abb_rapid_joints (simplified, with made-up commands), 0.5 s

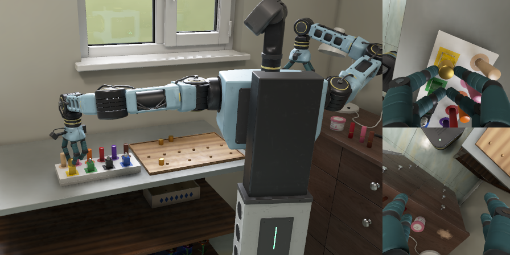R joints 121 57 -95 106 112 -105 -4, 422 -240 1121, 0 0 -100, 57 82 0, 112, tips 19 -66 131, 19 66 131, -19 66 131, -19 -66 131. L joints 88 113 -103 86 92 -76 -169, 236 660 868, -1 0 -100, 78 63 -1, 20, tips 18 18 130, 19 -19 131, -19 -7 127, -19 7 127. Torso joints 679. Base. Camera -1201 407 1552, 92 -12 -36, -11 -99 3
T_ROB_R: MoveAbsJ [120.8,57.2,-95.2,106.4,112.3,-105.1,-3.5], v10, fine, tool0;
T_ROB_R: g_MoveTo 111.7;
T_ROB_R: Set_thumb [18.6,-65.9,131.2];
T_ROB_R: Set_index [18.6,65.7,131.2];
T_ROB_R: Set_middle [-18.6,65.7,131.2];
T_ROB_R: Set_ring [-18.6,-65.7,131.2];
T_ROB_L: MoveAbsJ [88.1,113.1,-102.7,86.0,91.6,-75.9,-168.5], v10, fine, tool0;
T_ROB_L: g_MoveTo 20.4;
T_ROB_L: Set_thumb [18.4,18.1,130.0];
T_ROB_L: Set_index [18.6,-18.5,131.0];
T_ROB_L: Set_middle [-18.6,-7.4,126.9];
T_ROB_L: Set_ring [-18.6,7.1,126.8];
Set_torso [678.9];
Set_base [0.0,0.0,0.0];

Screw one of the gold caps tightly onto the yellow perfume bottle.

T_ROB_L: MoveAbsJ [87.8,110.2,-102.1,80.4,93.2,-76.2,-116.8], v50, fine, tool0;
T_ROB_L: g_MoveTo 31.9;
T_ROB_L: Set_thumb [18.4,23.4,131.0];
T_ROB_L: Set_index [18.6,-24.5,131.0];
T_ROB_L: Set_middle [-18.6,-22.5,130.5];
T_ROB_L: Set_ring [-18.6,22.5,130.3];
Set_base [-0.1,0.1,0.0];
